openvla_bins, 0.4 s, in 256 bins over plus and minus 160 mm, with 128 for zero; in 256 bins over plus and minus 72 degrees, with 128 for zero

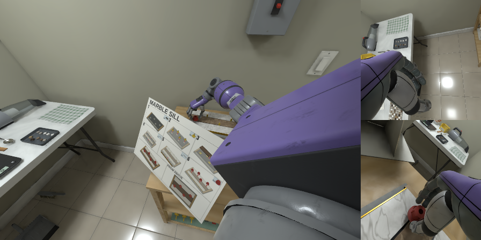R 95 -20 761, 0 75 66, -100 5 -6, 35, tips 15 22 124, 24 72 125, 6 72 125, -10 40 66. L -562 19 46, 14 94 30, 30 25 -92, 30, tips 15 -24 125, 23 -69 125, 6 -69 125, -10 -40 66. Base. Head -49 41. Camera 547, 0 -75 -66

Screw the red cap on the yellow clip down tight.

128 128 129 129 133 133 55 128 133 127 128 124 127 128 124 127 128 128 128 128 128 128 128 128 128 79 128 128 128 128 128 128 128 128 128 128 128 128 128 128 128 128 128
